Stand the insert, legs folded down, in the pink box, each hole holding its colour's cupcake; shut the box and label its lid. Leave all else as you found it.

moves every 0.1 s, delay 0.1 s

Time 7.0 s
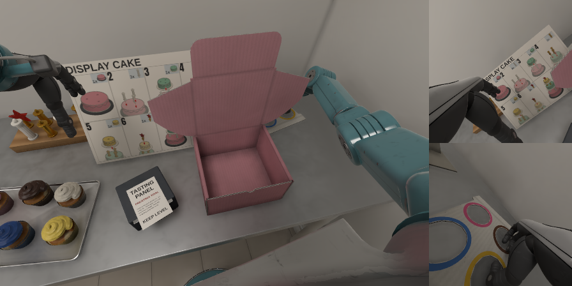C552 R562636402499600502456498590028t516517607i516576607m506544575e574576311 L426565322505600505527503404096t515512623i521394624m504394625e375535249 E479552

Rt501500500
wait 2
R500501500
hold
R500502500
Rt500505500i500496500
Ri500495500
hold
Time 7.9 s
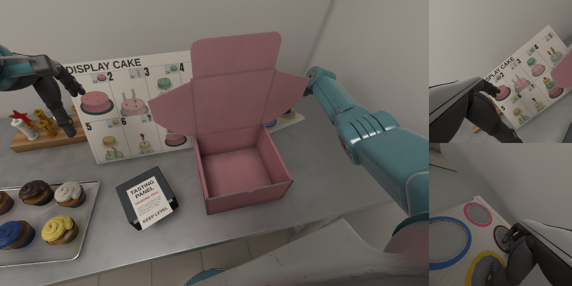C552 R562636402499600502456498590025t516519606i516574607m506544575e574576311 L426565322505600505527503404096t515512623i521394624m504394625e375535250 E479552

Ri501495500
Rt501502500i501495500
Ri501495500
Rt500497500i500495500
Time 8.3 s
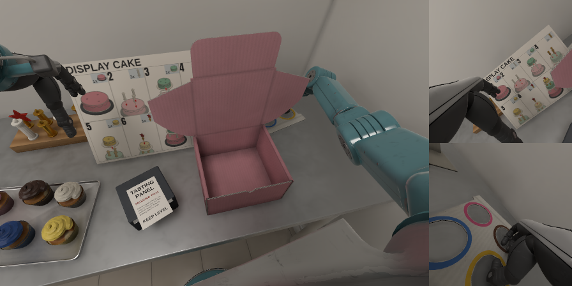C552 R562637402499600502456498590019t517522606i517568607m506544575e574576311 L426565322505600505527503404096t515512623i521394624m504394625e375535250 E479552

Ri500495500
Ri500495500
Ri501495500
R500502500i501495500
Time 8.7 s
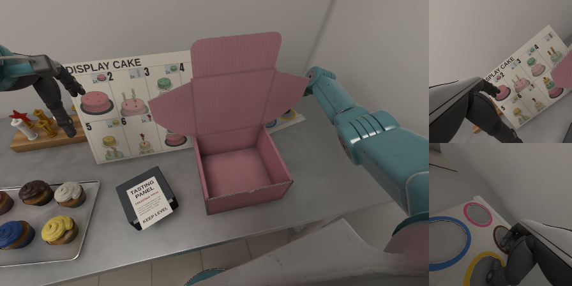C552 R562637402499600502456498590018t516520606i518563608m506544575e574576311 L426565322505600505527503404096t515512623i521394624m504394625e375535250 E479552

Ri501495500
Ri500495500
Rt500500501i500500499m500500499
Rt500503500i500499499m500500497
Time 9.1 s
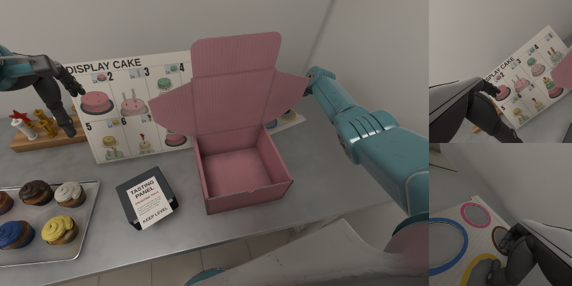C552 R562637403499600502456498590017t516519606i518558608m506544575e573576311 L426565322505600505527503404096t515512623i521394624m504394625e375535250 E479552

hold
Rt500503500i500497499m500500497
Rt500503499i500496498m500500497
Ri501495498m500500497
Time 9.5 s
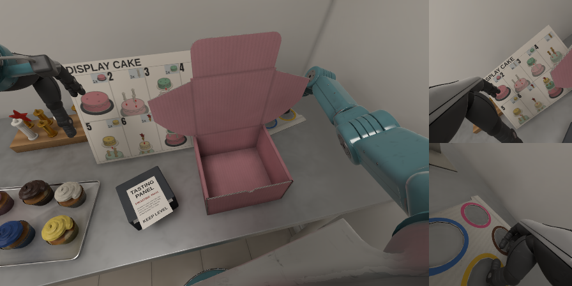C552 R562636402499600502456498590016t516521607i518560608m506544571e574576311 L426565322505600505527503404096t515512623i521394624m504394625e375535250 E479552

Rm500500497
Rm500500497
R500502500
R500500500m500500497
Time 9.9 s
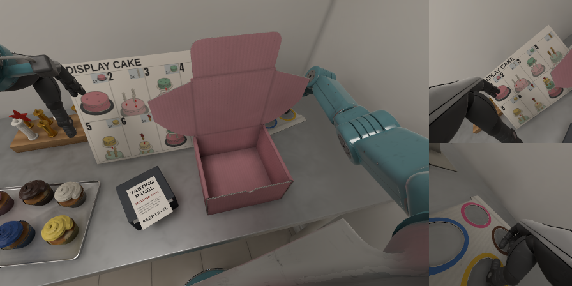C552 R562636402499600502456498590016t516521607i518560608m506544567e574576311 L426565322505600505527503404096t515512623i521394624m504394625e375535250 E479552

R500496500
R501491498
R503487495
R508487484
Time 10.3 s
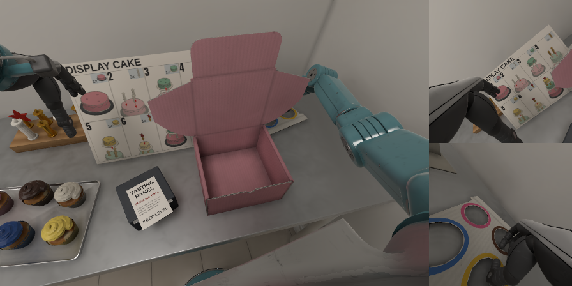C552 R562633401499600502456498590016t516521607i518560608m506544565e576577309 L426565322505600505527503404096t515512623i521394624m504394625e375535249 E479552

R514489470
R518492460500501501500
R519494458500502501500
R518495458500503501500
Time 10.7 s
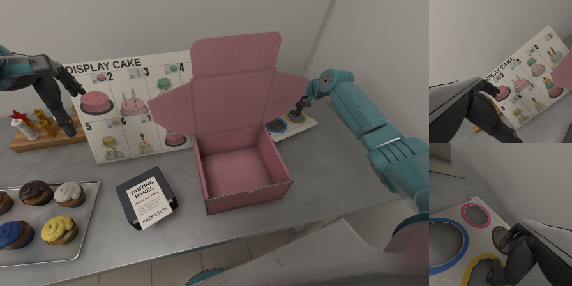C552 R569630387499600503458497591016t516521607i518560608m506544565e592583294 L426565322505600505527503404096t515512623i521394624m504394625e375535250 E479552

R518497458500503500500
R518498458500503500500
R518498458499503500500
R518499459499503501500
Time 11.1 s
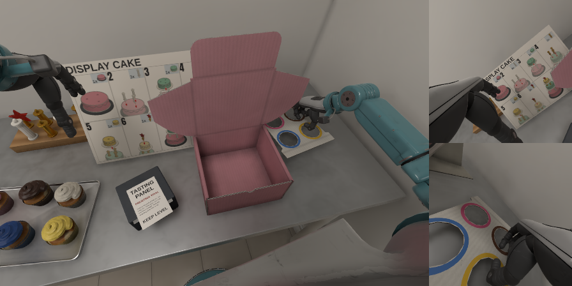C552 R577628369499600503462497593016t516521607i518560608m506544565e606582276 L426565322505600505527503404096t515512623i521394624m504394625e375535249 E479552

R518500459499503501500
R518500458499503500500e513499457
R518500457500503500500
R518500457500503500500
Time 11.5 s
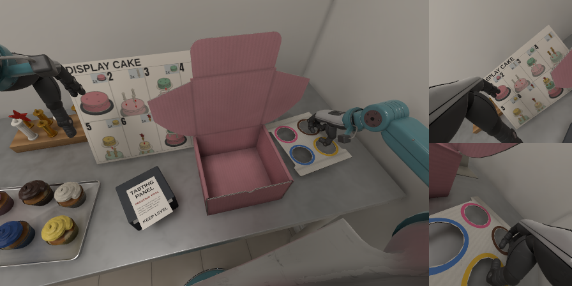C552 R584628351499600503467496594016t516521607i518560608m506544565e612581258 L426565322505600505527503404096t515512623i521394624m504394625e375535249 E479552

R518500458499503500500
R518501458499503500500
R518501458499503500500
R517502458500504500500
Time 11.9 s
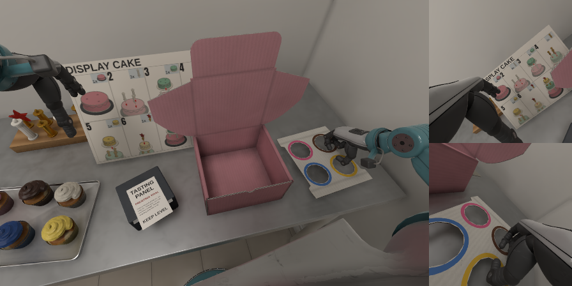C552 R592628333499600503471497596016t516521607i518560608m506544565e612580238 L426565322505600505527503404096t515512623i521394624m504394625e375535249 E479552

R517503458500505500500
R516508460499504500500
R514513463499503500500
R509512476
